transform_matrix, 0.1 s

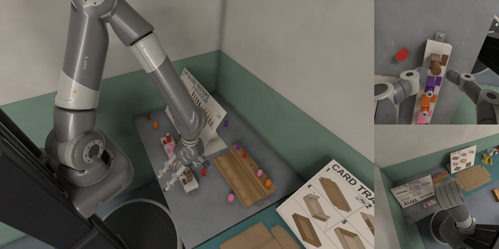R 342 -164 122, -6 1 -100, -98 17 6, 30, tips 0 -27 176, 30 124 157, 0 26 178, -30 123 159. Base. Camera 47 -483 831, 47 51 -72, 71 -70 -3
matrix: -0.166 -0.984 -0.058 0.342 -0.986 0.165 0.008 -0.164 0.002 0.059 -0.998 0.122; gripper: 0.030; thumb: 0.000 -0.027 0.176; index: 0.030 0.124 0.157; middle: 0.000 0.026 0.178; ring: -0.030 0.123 0.159
base: 0.000 0.000 0.000

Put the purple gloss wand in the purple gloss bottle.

matrix: 0.016 -0.998 -0.059 0.350 -1.000 -0.015 -0.003 -0.169 0.002 0.059 -0.998 0.129; index: 0.030 0.125 0.157; ring: -0.030 0.125 0.157
